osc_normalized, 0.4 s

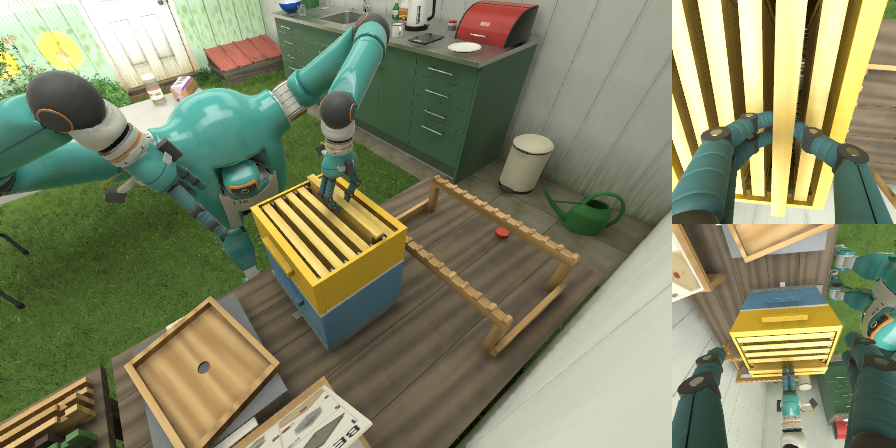R 459 -161 1185, 0 37 -93, -100 2 0, 126, tips 0 -75 146, 12 74 146, -12 74 147. L 460 133 1033, 1 -6 -100, 0 100 -6, 15, tips 0 16 144, 12 -16 146, -12 -16 146. Base. Camera 949 -186 1528, -61 37 -70, 58 81 -8

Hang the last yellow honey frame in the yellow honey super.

[0.000, 0.000, 0.000, 0.000, 0.000, 0.000, -1.00, 0.000, 0.000, 0.000, 0.000, 0.000, 0.000, 0.000, 0.000, 0.000, -0.005, 0.000, -0.053, 0.000, 0.000, 0.000, 0.99, 0.000, 0.000, 0.000, 0.000, 0.000, 0.000, 0.000, 0.000, 0.000, 0.000, 0.000, 0.000]
